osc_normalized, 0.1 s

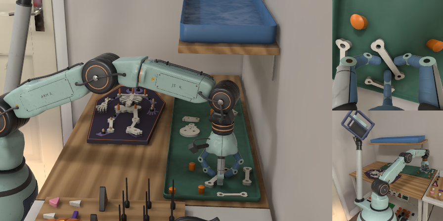R 648 -163 7, 0 0 -100, 5 100 0, 32, tips 0 -24 133, 21 12 133, -21 12 133. Base. Camera 559 -1441 745, -5 92 -38, 100 5 1

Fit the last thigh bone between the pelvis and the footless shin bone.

[0.002, -0.002, -0.011, 0.000, 0.000, 0.000, 0.55, 0.000, 0.000, 0.000, 0.000, 0.000, 0.000, 0.000, 0.000, 0.000, 0.000, 0.000, 0.000]
